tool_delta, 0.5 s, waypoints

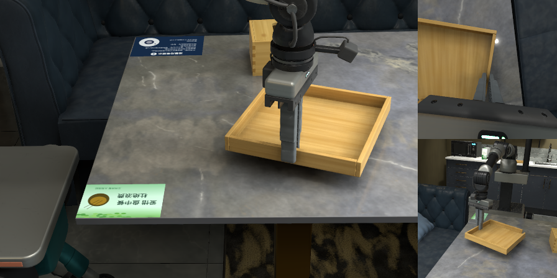R 110 641 973, 0 100 0, -41 0 -91, 8. Camera 693, -2 53 85, 100 4 0

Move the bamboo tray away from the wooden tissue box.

R503510530501500505493
